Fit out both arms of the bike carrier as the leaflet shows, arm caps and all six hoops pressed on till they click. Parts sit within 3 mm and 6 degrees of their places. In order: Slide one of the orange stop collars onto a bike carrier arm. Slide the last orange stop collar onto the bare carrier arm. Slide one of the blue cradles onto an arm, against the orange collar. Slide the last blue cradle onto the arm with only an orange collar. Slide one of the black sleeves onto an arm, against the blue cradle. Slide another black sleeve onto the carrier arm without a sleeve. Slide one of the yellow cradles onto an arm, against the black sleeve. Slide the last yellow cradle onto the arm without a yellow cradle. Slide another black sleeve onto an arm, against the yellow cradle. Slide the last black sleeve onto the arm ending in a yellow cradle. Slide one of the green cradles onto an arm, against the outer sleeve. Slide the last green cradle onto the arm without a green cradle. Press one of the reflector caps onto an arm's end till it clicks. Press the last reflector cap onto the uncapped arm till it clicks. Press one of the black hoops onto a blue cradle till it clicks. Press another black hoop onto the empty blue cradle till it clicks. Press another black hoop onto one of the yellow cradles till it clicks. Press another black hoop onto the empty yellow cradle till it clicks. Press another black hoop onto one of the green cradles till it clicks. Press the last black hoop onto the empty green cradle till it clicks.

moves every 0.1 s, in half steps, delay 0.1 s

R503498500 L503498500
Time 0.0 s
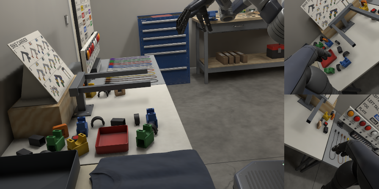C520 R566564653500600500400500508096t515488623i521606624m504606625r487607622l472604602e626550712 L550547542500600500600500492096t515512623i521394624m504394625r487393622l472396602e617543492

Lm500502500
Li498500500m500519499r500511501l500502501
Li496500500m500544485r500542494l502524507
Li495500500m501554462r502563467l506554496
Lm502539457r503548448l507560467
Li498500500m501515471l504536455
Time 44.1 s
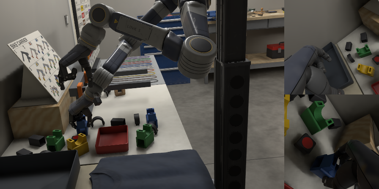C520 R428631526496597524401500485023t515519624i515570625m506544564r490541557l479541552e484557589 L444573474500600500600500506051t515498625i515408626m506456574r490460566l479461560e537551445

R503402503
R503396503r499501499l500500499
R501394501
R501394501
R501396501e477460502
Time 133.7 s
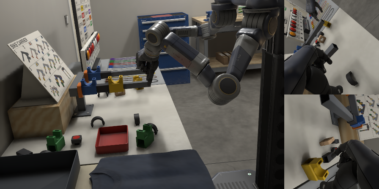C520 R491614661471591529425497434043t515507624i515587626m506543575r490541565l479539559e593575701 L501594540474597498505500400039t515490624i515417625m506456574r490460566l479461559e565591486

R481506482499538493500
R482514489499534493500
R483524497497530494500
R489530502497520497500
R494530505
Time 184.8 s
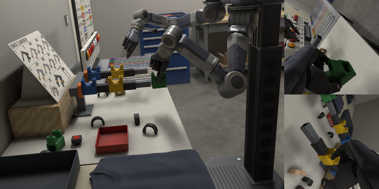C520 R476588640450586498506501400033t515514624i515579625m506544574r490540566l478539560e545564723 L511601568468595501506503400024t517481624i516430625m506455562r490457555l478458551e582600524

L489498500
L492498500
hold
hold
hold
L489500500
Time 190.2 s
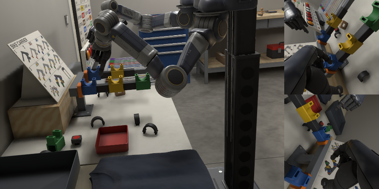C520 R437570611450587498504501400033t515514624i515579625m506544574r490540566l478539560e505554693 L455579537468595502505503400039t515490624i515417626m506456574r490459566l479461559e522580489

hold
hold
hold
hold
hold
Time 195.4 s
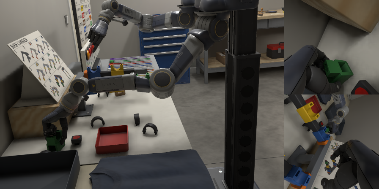C520 R437570612450587498505500400033t515514624i515579625m506544574r490540566l478539560e505554693 L408635498494593465598500481023t515480624i514429625m507456569r491460561l479460555e515588505

L503496500
Lm500500497r500499497l500499498
hold
L504488502e497492494
L507472504m500499498r500499499l500499499
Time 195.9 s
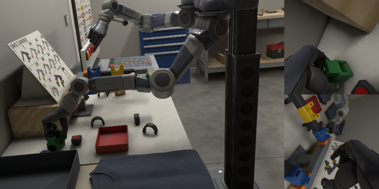C520 R437570612450587498505501400033t515514624i515579625m506544574r490540566l478539560e505554693 L408635498494593465598499481023t515480624i514429625m507456564r490459557l479460552e515587504

L518450513500504500500
L533428527500510500500
L551418537500514500500i504520495r500499499
L562420546500518500500
L568428552500520500500e526506478
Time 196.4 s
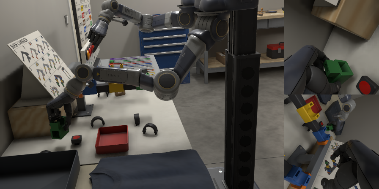C520 R437570612450587498505500400033t515514624i515579625m506544574r490540566l478539560e505554693 L416618505490593465596500473023t515480624i515429625m507455563r490458556l478459551e521589498

L570432555500520497500
L574436556500522497500
L577438559500524497500
L577442562501524499500
L577444562501524499500
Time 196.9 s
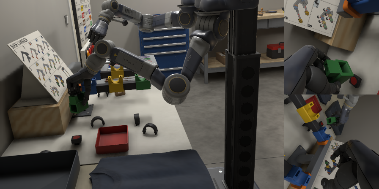C520 R437570612450587498505500400033t515514624i515579625m506544574r490540566l478539560e505554693 L436600520483593468589500454023t514480624i516429626m507455563r490458556l478459551e527591495

L578448564500524497500e500494492
L578452566500524497500e495490491
L578456569500526497500
L580458571500526497500
L580462574501526499500
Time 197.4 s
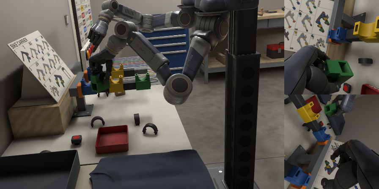C520 R437570612450587498505500400033t515514624i515579625m506544574r490540566l478539560e505554693 L456587538477593472575500434023t514480624i516429626m507455563r490458556l478459551e526590494

L578466575500526500500
L578472575500526500500
L579476576500526497500e468478513
L579480579500526497500t503479495i501521494e465462500
L578486581501526499500e463450499
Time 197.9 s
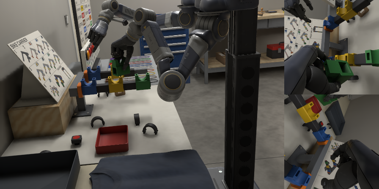C520 R437570612450587498505500400033t515514624i515579625m506544574r490540566l478539560e505554693 L477580559471593479557499418023t514480624i516429626m507455563r490458556l478459551e519584496

L576496582501526499500e461456509
L575504583501526499500e459470533
L572512586501526499500e459486552
L569520586501524499500e461494558
L568526584500524500500e465500565
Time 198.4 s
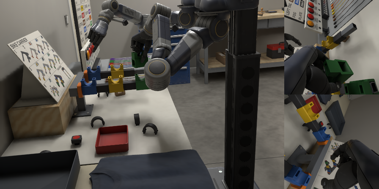C520 R438570612450587498505501400033t515514624i515579625m506544574r490540566l478539560e505554693 L497581582467593486536499407023t516480624i514429625m507455563r490458556l478459551e507577505

L564532583500524500500e471506568
L561540583501522499500e479512569
L557546581501520499500
L552548582501520499500t500479495
L544550585500520500500
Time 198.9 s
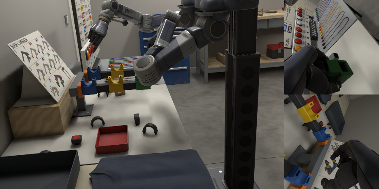C520 R437570612450587498504500400033t515514624i515579625m506544574r490540566l478539560e505554693 L513592605465593493516499401023t516480624i514429625m507455563r490458556l478459551e501580525

L527548579500518500500e508528553
L503540565503512500500
L481528545503506500500
L468514522
L472504505
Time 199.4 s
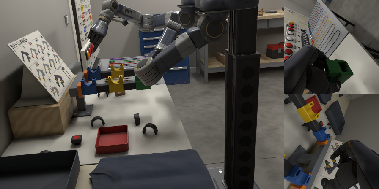C520 R438570612450586498505500400033t515514624i515579625m506544574r490540566l478539560e505554693 L515603623465593497504498400023t515480624i514429625m507455563r490458556l478459551e502584534

hold
L499498499
hold
hold
hold
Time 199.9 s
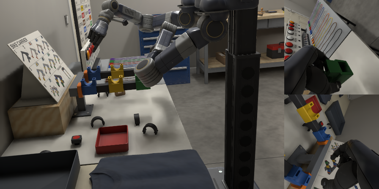C520 R438570612450586498505500400033t515514624i515579625m506544574r490540566l478539560e505554693 L512603624465594497505499400023t515480624i514429625m507455563r490458556l478459551e503584533

hold
L502500496
hold
Lt500479495i504521494
hold
hold
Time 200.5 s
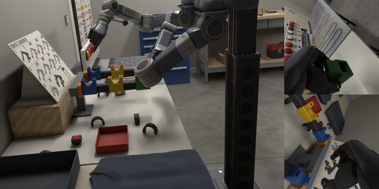C520 R437570612450587498505500400033t515514624i515579625m506544574r490540566l478539560e505554693 L512603623465594498505499400023t514480624i516429625m507455563r490458556l478459551e503584533

L499498496500502500500
L495498494
L492498494
L489498497
L486498497
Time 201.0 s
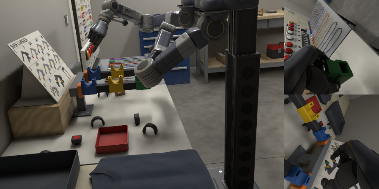C520 R437570612450587498505500400033t515514624i515579625m506544574r490540566l478539560e505554693 L509603623465594498504499400023t513480624i516429625m507455563r490458556l478459551e503584531

L486500497
L489500497
L492498500
hold
Lt503479495
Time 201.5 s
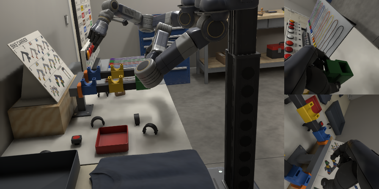C520 R437570612450587498505500400033t515514624i515579625m506544574r490540566l478539560e505554693 L506603622465594498504499400023t514480624i516429625m507455563r490458556l478459551e503584530

L501498499
hold
L500498497
L490500498
L475500496
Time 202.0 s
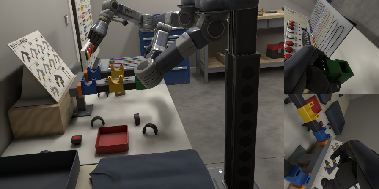C520 R438570612450586498505500400033t515514624i515579625m506544574r490540566l478539560e505554693 L505603622465594498504499400023t515480624i516429625m507455563r490458556l478459551e503584529

L455498496
L444498495
L454498494
L469498496e496492487
L480498496
